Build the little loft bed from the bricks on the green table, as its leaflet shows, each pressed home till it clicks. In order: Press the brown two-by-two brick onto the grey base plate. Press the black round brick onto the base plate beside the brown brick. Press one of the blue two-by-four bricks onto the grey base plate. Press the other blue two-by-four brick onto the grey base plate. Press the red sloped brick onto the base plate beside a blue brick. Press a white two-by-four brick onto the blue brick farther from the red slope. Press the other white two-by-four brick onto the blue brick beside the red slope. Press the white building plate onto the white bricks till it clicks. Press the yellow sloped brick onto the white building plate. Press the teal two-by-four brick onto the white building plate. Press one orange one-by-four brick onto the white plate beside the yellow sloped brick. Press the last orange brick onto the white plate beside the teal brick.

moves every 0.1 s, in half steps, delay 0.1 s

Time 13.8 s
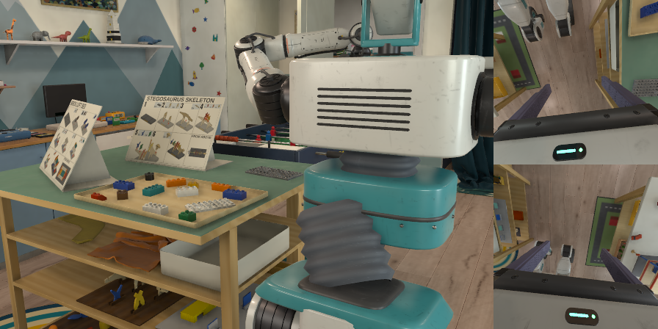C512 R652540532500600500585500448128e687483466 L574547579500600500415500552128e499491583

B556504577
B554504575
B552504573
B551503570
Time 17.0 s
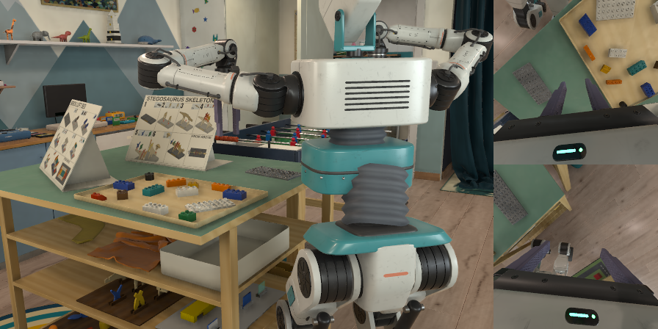C512 R609540646499600500598501518128e679487622 L479555620501600500417501444048e437503558

L408524456498454502500
L408524454498454500500
L408524454498456500500
L408524456500456502500
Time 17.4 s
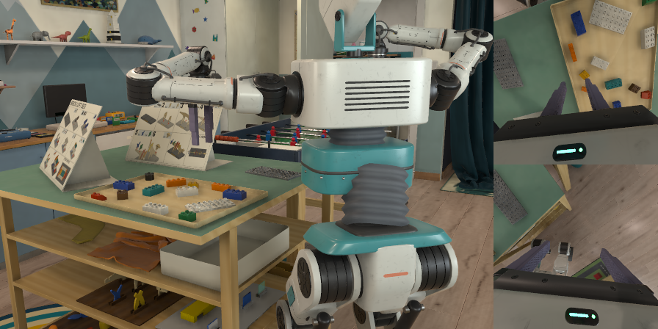C512 R609540646500600500598500518128e679487622 L459560610501600500441501419048e435512541

L410522455500454502500
L408522456498454502500
L408524456498456502500
L408524456500456502500
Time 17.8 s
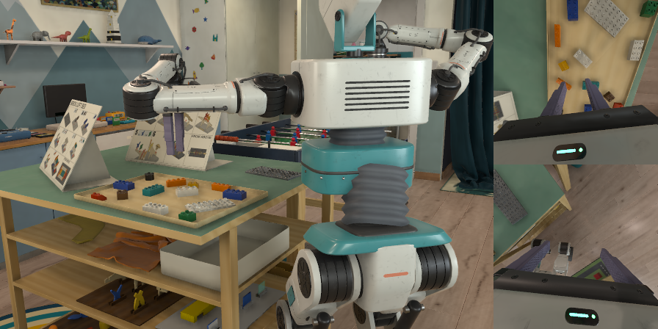C512 R609540646500600500598500518128e679487622 L439565600500600500472500404048e437518528

L408522454500456500500e513522464
L408524456500456500500e510520472
L410528457500456502500e508514476
L415536459498458502500e507514483
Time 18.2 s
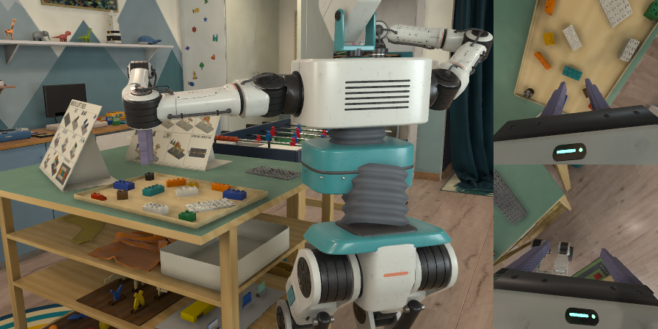C512 R609540646500600500598500518128e679487622 L419571591501600500505500400048e439522521

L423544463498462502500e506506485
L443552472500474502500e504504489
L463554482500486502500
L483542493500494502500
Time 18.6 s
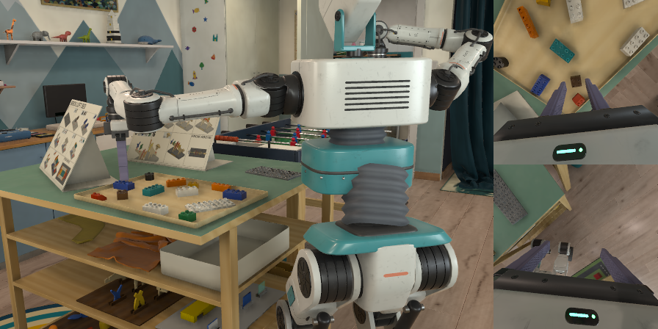C512 R609540646500600500598500518128e679486622 L406581584501600500526500403048e440524518

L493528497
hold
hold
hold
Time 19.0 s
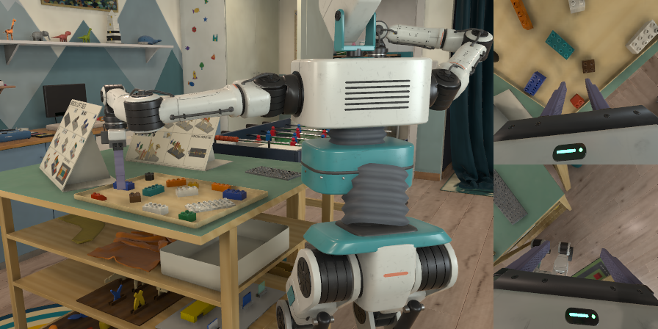C512 R609540646500600500598500518128e679486622 L405585584500600500527500404048e440524518

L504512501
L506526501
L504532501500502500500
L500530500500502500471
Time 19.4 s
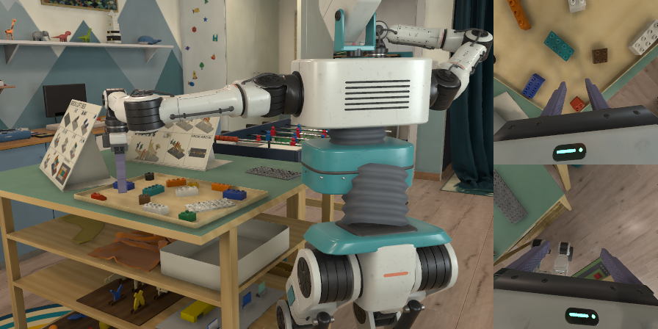C512 R609540646500600500598500518128e679486622 L406589584500600500526500404048e440524517

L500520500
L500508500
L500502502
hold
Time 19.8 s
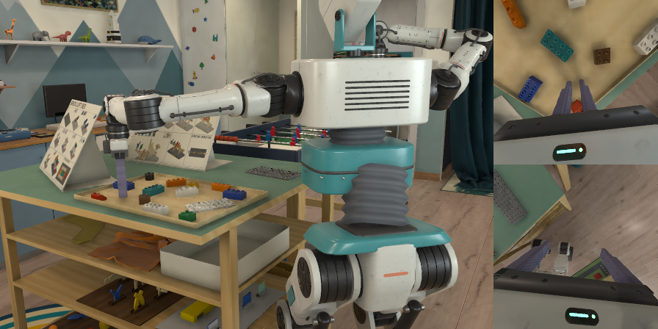C512 R609540646500600500598500518128e679486622 L406592584500600500526500403019e440523518

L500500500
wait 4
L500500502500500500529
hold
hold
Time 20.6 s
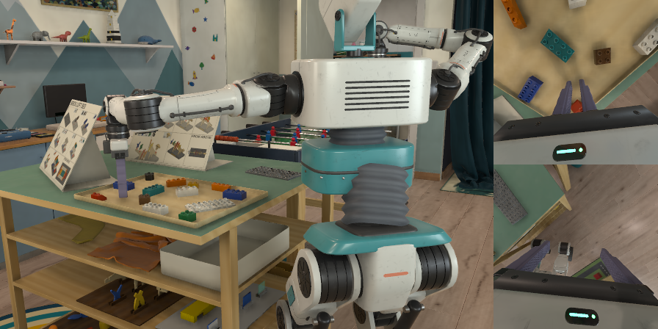C512 R609540646500600500598500518128e679486622 L406592584500600500526500403025e440523518

hold
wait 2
L500498500
L500486498
L500472498
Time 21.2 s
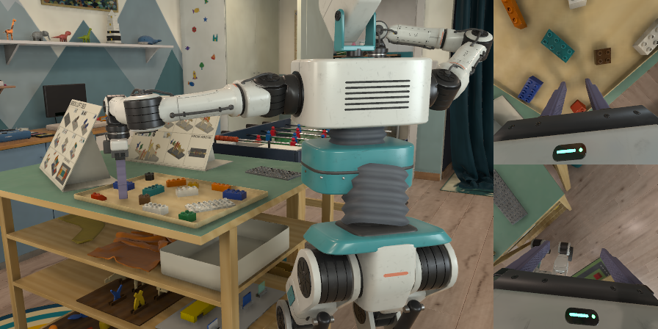C512 R609540646500600500598500518128e679486622 L406592584500600500526500403048e440523518

L500466500
L500470500
L500482500
hold
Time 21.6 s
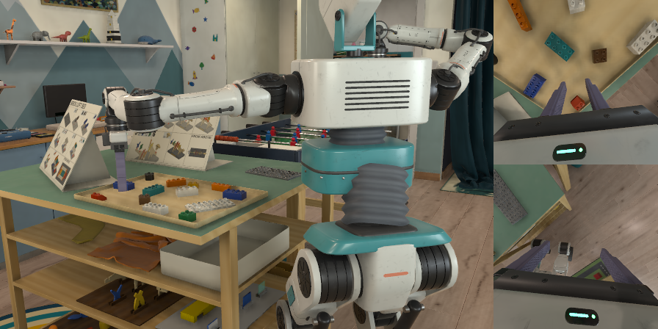C512 R609540646500600500598500518128e679486622 L406585584500600500526500403048e440523518

hold
hold
L509490494
L522482486e509518482
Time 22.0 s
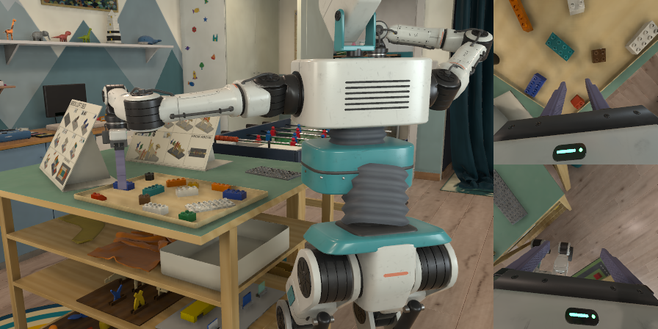C512 R609540646500600500598500518128e679486622 L406585584500600500526500403048e440523518

L546480471e522526458
L568488455
L571500452500500500500e535510438
L563510460
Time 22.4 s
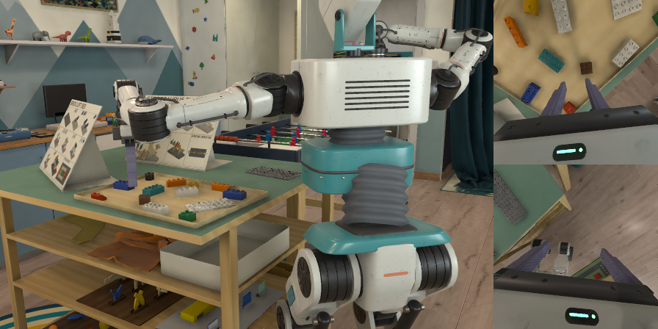C512 R609540646500600500598500518128e679486622 L419582576499600501526501403048e446528506

L540516473
L520518487
hold
L502504500
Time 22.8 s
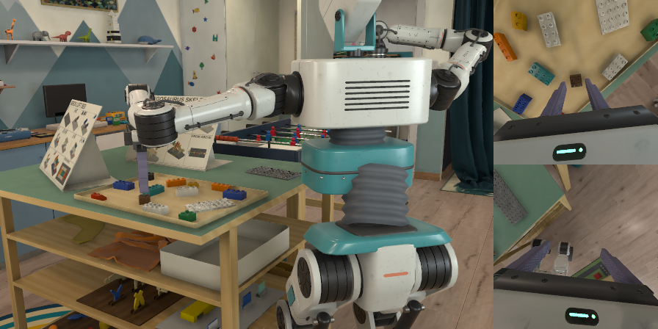C512 R609540646500600500598500518128e679486622 L424585572499600500526501403048e450528502

hold
hold
L500512498
L500524498
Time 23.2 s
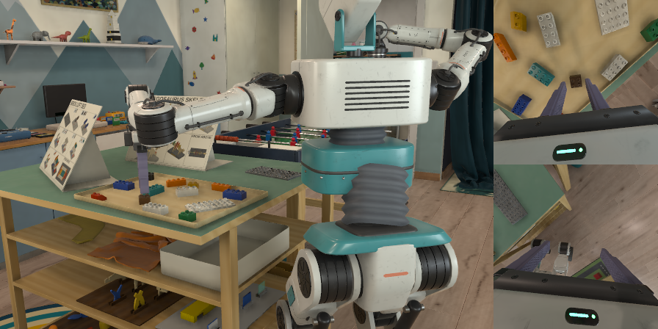C512 R609540646500600500598500518128e679486622 L425586572500600500526500403048e450528501

L500530498
L502530500500500500471
L500520500
L500508500
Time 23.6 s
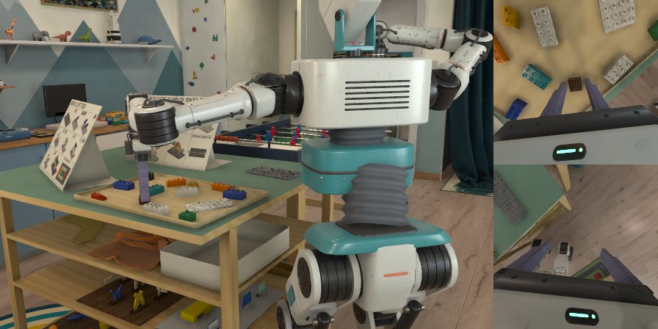C512 R609540646500600500598500518128e679486622 L425591572500600500526500403048e450528501

L500502500
hold
hold
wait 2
L500486500
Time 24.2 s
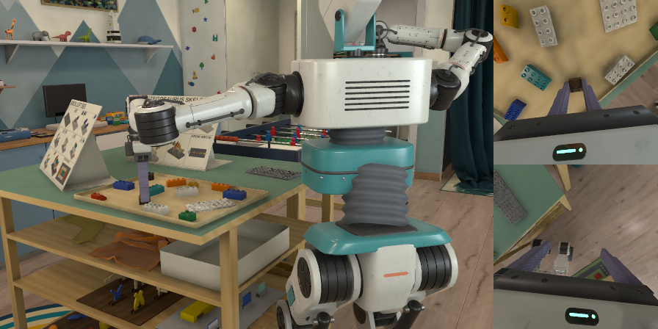C512 R609540646500600500598500518128e679487622 L425592572500600500526500403030e450528501

L502468502
L512448512e492500511
L526440524500498500500e485492521
L548454545500494500500e475472534
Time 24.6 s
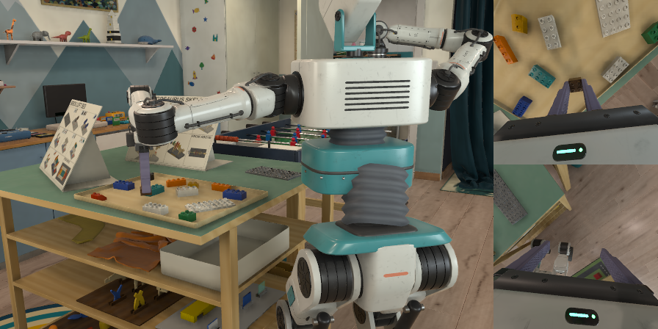C512 R609540646500600500598500518128e679487622 L426583573499600501526501403030e449528502

L569476566500490498500e467472550
L579494577500486498500e465478558
L581500576500484498500e466482564
L580504574500484498500
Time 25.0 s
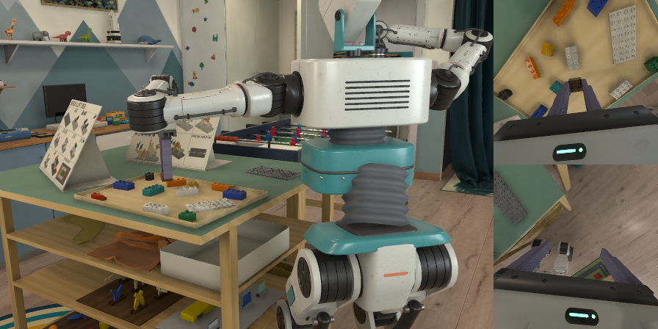C512 R609540646500600500598500518128e679486622 L444579589500600499536499407030e441522515

L581502578502484500500
L581504576502484500500
L581504576502484500500
L581504576502484498500
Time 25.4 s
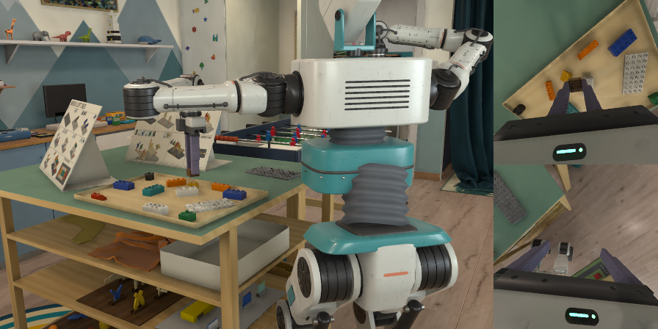C512 R609540646500600500598500518128e679486622 L461580606499600499546500411030e435516536

L579502577502484498500
L579502577502484500500
L579502579502484500500e516476615
L581504576502484500500e523478610
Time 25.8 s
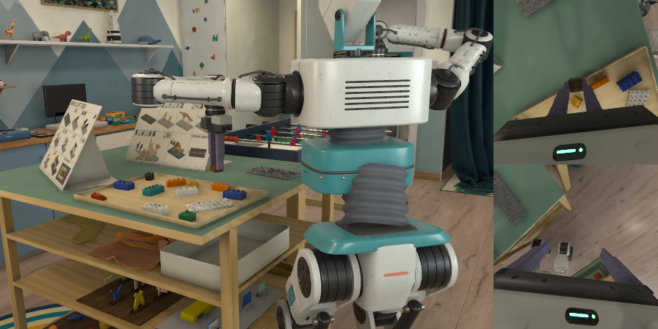C512 R609540646500600500598500518128e679486622 L479580622499600499557500418030e437511561

L581502576502484500500e533480608
L581502576502484498500
L579502577502484498500
L579504577502484500500
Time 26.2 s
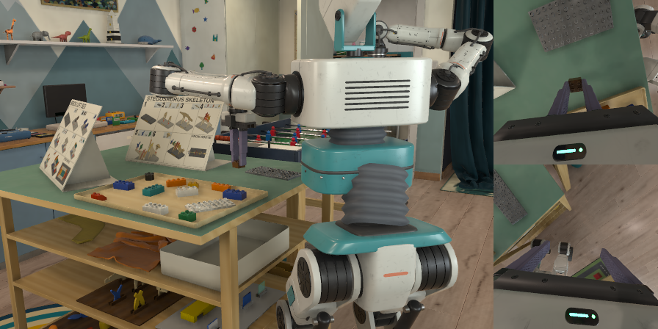C512 R609540646500600500598500518128e679486622 L497581639500600499566500425030e446508584

L581504576502484500500
L581504576502484500500
L576508573502486500500
L564516563502492500500e564502559
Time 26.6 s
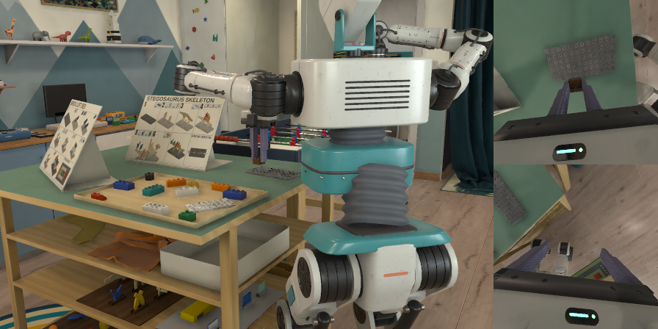C512 R609540646500600500598500518128e679486622 L514582655500600499575500434030e461508603

L550522551502496500500
L529522532502498500500
L514522514
L503512506
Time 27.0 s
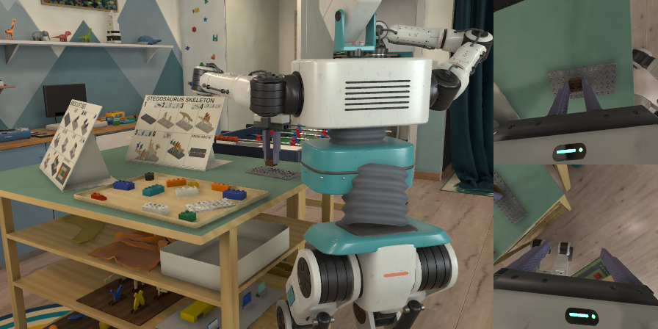C512 R609540646500600500598500518128e679486622 L522587662500600500576500435030e469510610

hold
hold
hold
L504508499
L508516499
